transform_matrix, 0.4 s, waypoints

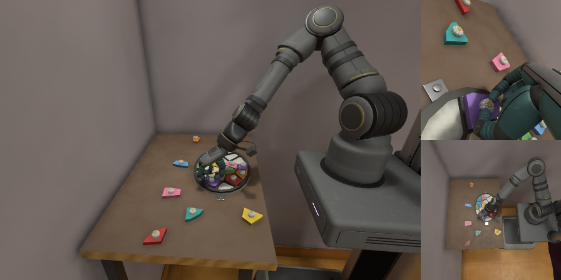R 439 -10 873, 0 0 -100, 94 34 0, 6, tips 14 25 91, 15 50 92, 6 37 57. Base. Camera 383 513 1289, 9 -88 -47, -99 -10 -1
matrix: -0.337 0.941 0.004 0.439 0.941 0.337 0.000 -0.010 -0.001 0.004 -1.000 0.873; gripper: 0.006; thumb: 0.014 0.025 0.091; index: 0.015 0.050 0.092; middle: 0.006 0.037 0.057
base: 0.000 0.000 0.000

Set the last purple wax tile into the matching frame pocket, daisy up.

matrix: -0.338 0.941 0.004 0.439 0.941 0.338 -0.001 -0.010 -0.002 0.004 -1.000 0.868; gripper: 0.003; thumb: 0.014 0.027 0.090; index: 0.015 0.048 0.091; middle: 0.005 0.037 0.058
